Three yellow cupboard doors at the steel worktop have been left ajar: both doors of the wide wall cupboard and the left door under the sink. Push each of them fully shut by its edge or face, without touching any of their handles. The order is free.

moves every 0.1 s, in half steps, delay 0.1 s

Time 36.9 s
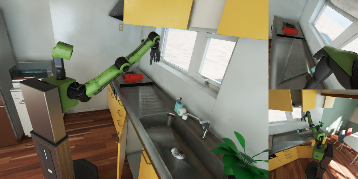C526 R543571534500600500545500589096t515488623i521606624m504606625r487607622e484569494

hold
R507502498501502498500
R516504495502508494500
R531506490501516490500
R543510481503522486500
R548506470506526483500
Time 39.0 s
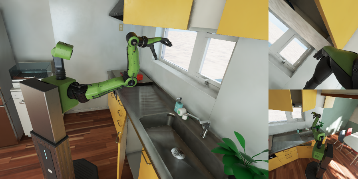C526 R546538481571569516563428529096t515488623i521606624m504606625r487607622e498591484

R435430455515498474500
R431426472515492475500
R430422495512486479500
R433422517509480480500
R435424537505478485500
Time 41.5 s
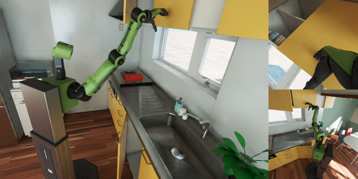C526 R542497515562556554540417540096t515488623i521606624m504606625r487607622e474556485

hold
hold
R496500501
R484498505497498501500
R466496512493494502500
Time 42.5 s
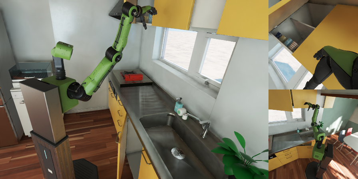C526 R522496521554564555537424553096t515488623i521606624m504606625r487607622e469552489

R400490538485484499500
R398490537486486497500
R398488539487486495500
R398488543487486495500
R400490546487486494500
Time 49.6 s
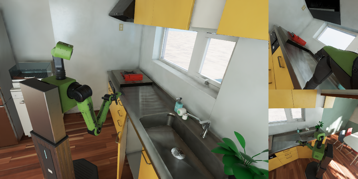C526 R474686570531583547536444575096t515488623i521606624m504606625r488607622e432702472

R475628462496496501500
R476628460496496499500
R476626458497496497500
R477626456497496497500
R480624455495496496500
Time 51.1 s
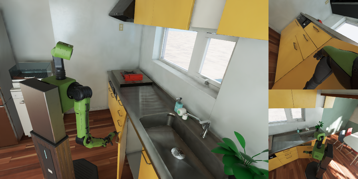C526 R468784530539584536519454587096t515488623i521606624m504606625r488607622e422700448

R554522478497498484500
R551508488494496485500
R548500491489498488500
R549494492485498488500
R555492494480498489500
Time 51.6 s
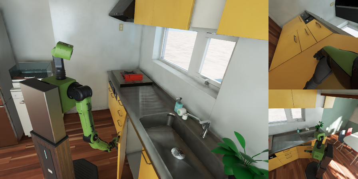C526 R482789523549580534511456589096t515488623i521606624m504606625r490607621e432701454

R565492497479502495500
R567492502481506500500r497500500
R559494506488510504500
R544496507494510506500r498499500
R532498507498508506500
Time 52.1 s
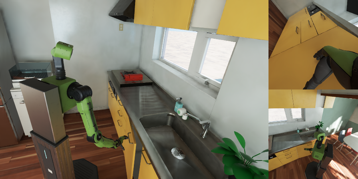C526 R496787522553582520510470595096t515488623i521606624m504606625r487607621e439699454

R523498506500508506500r501500500
R517500506501506504500
R513500505501504503500
R508500503
R502500501499502502500
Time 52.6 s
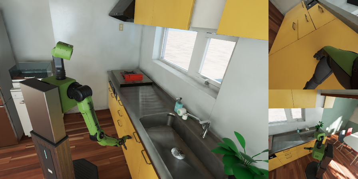C526 R503787523550585516519472594096t515488623i521606624m504606625r487607621e443699457

hold
hold
R485498499503500503500
R468494500508500507500
R444486502513500511500
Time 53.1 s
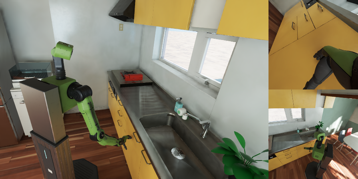C526 R503787524549586516520472594096t515488623i521606624m504606625r487607621e442699457

R427476503518500515500
R413468502520498515500
R409460500521498513500
R408454498521498512500
R410450497521498512500
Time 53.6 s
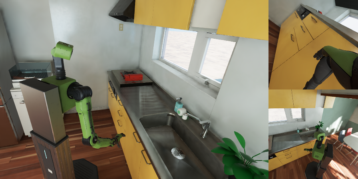C526 R486781524539588528523462589096t515488623i521606624m504606625r487607621e431698444

R413450494520498511500
R423454490516500510500
R442464491513500506500
R462472493509500503500
R480484495
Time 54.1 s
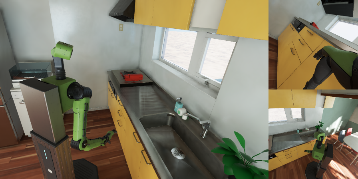C526 R462768524530585543527449582096t515488623i521606624m504606625r487607621e417695432

R494494498502500501500
hold
hold
hold
hold
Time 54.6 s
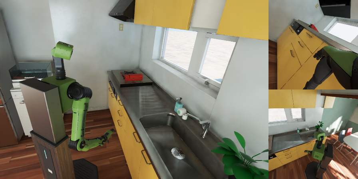C526 R459766523529584545527447581096t515488623i521606624m504606625r487607621e415694430

hold
hold
hold
hold
hold
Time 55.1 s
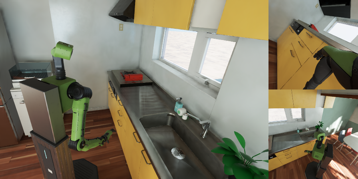C526 R459766523529584545527447581096t515488623i521606624m504606625r487607621e415694430

done
